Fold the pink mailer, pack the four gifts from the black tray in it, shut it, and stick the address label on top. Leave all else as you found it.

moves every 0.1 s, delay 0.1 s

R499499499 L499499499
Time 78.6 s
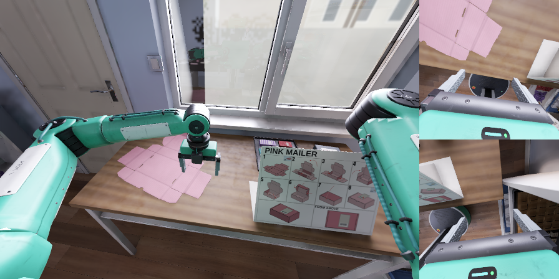C537 R682590297499600500599501488110e592535318 L491603340500600500599500489110e399559331 E507537

R499498499 L499498499
R499494499e500497500 L499495499e501497500
R499490499e500492500 L500491499e501492500
R499486499e500488501 L500486499e501487500
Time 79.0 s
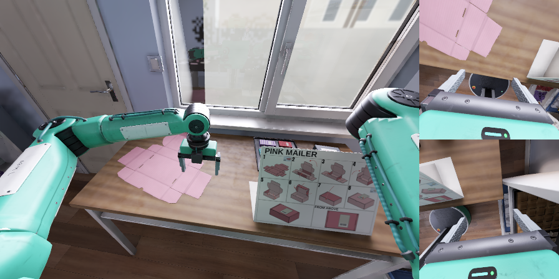C537 R681590297499600499599501488110e592535318 L491602340500600500599500489110e399560331 E507537

R499482499e500484501 L499482499e500484500
R499478499e500481501 L499479499e500480500
R499475499e500479500 L499476499e500478500
R499472499e499477500 L499472499e501477500
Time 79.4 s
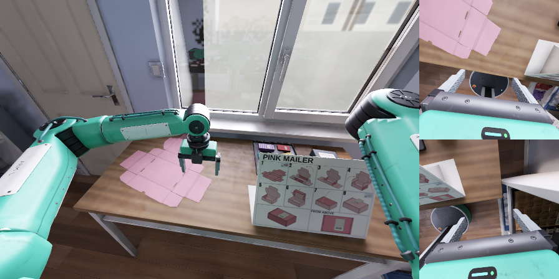C537 R681590297499600499599501488110e592537318 L491603340500600500599500489110e399561331 E507537

R499472499e499477500 L499472499e501477500
R499475499e500478500 L499476499e501478500
R499478499e500480500 L499479499e501479500
R499480499e500482501 L499481499e501481500
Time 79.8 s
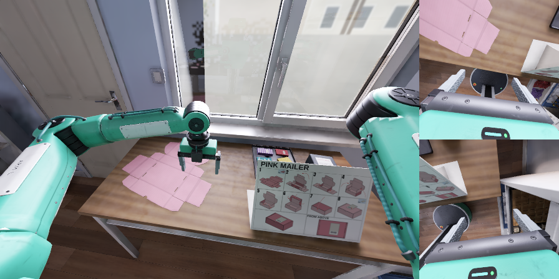C537 R682589297499600499599501488110e592535318 L491601340500600500599500489110e399560331 E507537

R499477499e500481501 L499477499e501480500
R499476499e500479500 L499476499e501479500
R499480499e500481500 L499480499e501481500
R499481499e500483501 L499482499e501483500
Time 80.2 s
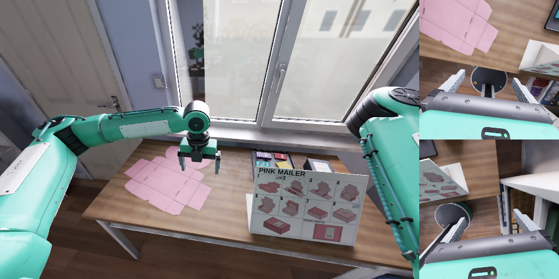C537 R682588297499600499599501488110e592535317 L491601340500600500599500489110e399559331 E507537

R499479499e500482501 L499479499e501480500
R499477499e499480501 L499477499e501478500
R499476498e499479500 L499477499e501478500
R499479498e499481500 L499480499e501482500
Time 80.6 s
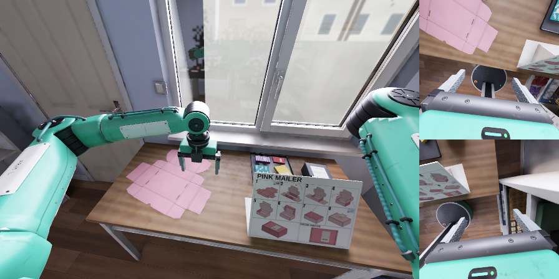C537 R682589297499600499599501488110e592536317 L491601340500600500599500489110e399560331 E507537

R499481499e499483501 L499481499e501484500
R499479500e499482501 L500480499e501481500
R499478499e499481501 L500478499e501479500
R499477498e499480501 L499478498e500479500
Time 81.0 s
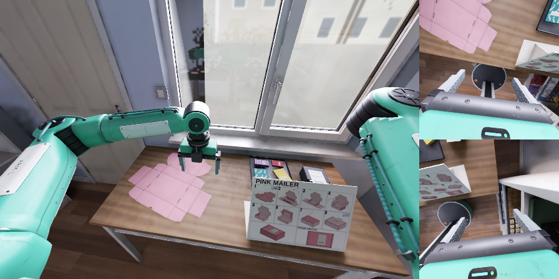C537 R682589297499600499599501488110e592536317 L491601340500600500599500489110e399560331 E507537

R499476498e499479500 L499477498e500479500
R499479499e499482500 L499480499e500482500
R499482499e499485501 L499482500e501484500
R499481499e499483501 L499481499e500483500
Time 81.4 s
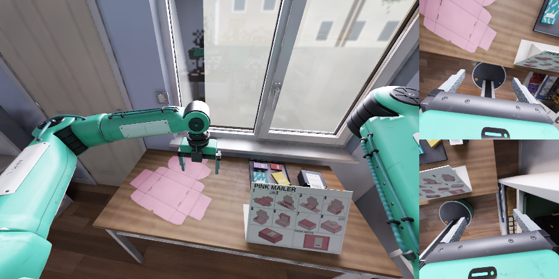C537 R682588297499600499599501488110e592535317 L491601340500600500599500489110e399559331 E507537

R499479499e499481501 L499479499e500480500
R499478499e499480501 L499478498e500479500
R498477499e499479501 L499478499e500479500
R498479499e499480501 L499480499e500480500
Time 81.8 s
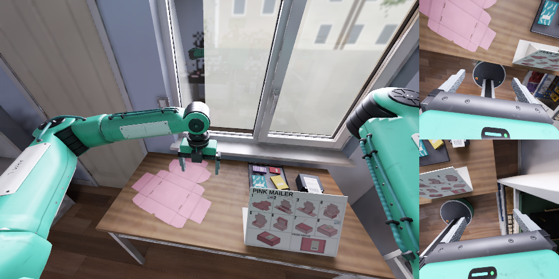C537 R682589297499600499599501488110e592536317 L491602340500600500599500489110e399560331 E507537

R499483499e500483501 L499484499e500483500
R499488499e500489501 L499488499e500488500
R499492498e500494500 L499493499e500494499
hold
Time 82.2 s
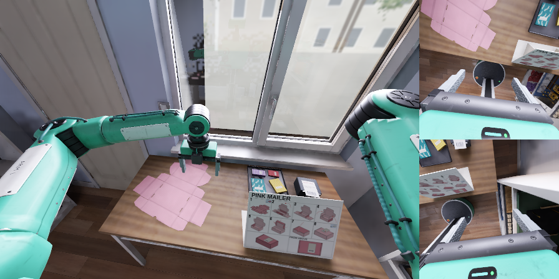C537 R681591297499600499599501488110e592536318 L491603340500600500599500489110e399560331 E507537

hold
R499498499
L499498498
hold
B501501500
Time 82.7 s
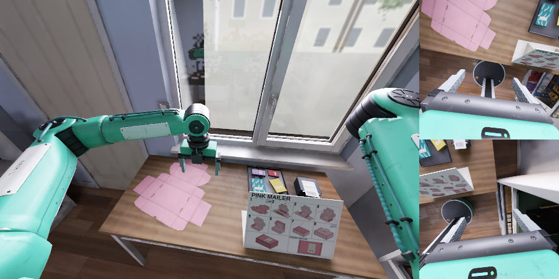C537 R681590297499600499599501488110e592535317 L491603340500600500599500489110e399559331 E507537

B506504503
B514510507
L497500502 B524518512
B533525516
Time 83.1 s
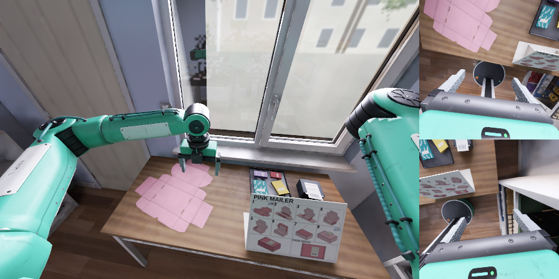C537 R681591298499600500599501488110e591535318 L491602341500600500599500489110e399559332 E507537

B540530519
B544533521
B547536523
B548536523
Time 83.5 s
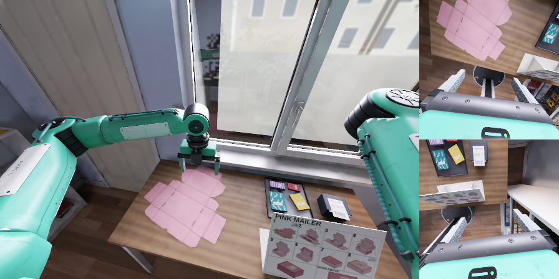C537 R681590298499600499599501488110e593535314 L491603340500600500599500489110e402559328 E507537

B547535522
B543532521
B538529519
B530523515
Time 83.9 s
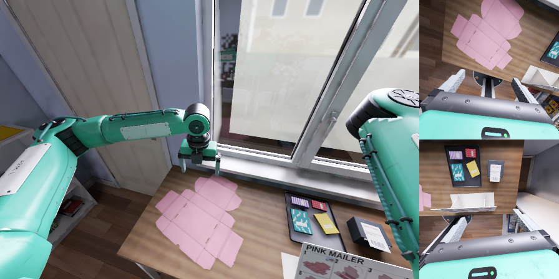C537 R682590297499600499599501488110e594535314 L491603339500600500599500489110e402559329 E507537

B522517511
B513509507
hold
hold
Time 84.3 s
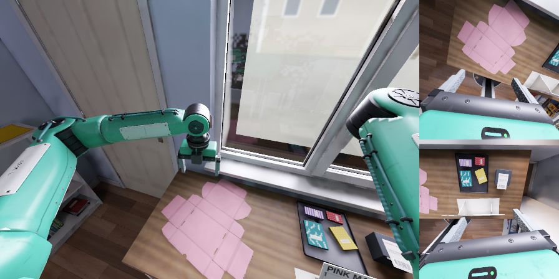C537 R682589296499600499599501488110e593535316 L491603339501600500599499489110e401559330 E507537

hold
hold
hold
hold
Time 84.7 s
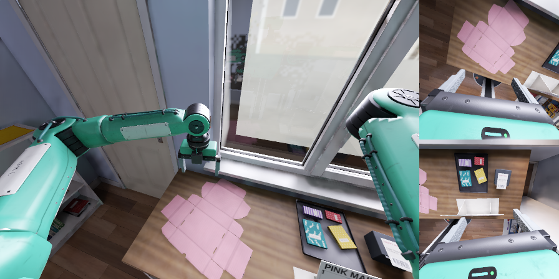C537 R681590297499600500599501488110e591535318 L491603340500600500599500489110e399559332 E507537

hold
hold
hold
hold
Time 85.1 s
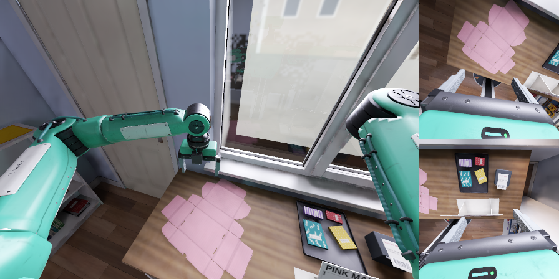C537 R681590297499600499599501488110e592535317 L491603340500600500599500489110e399559331 E507537

E494507
E475529
E451558
E434580
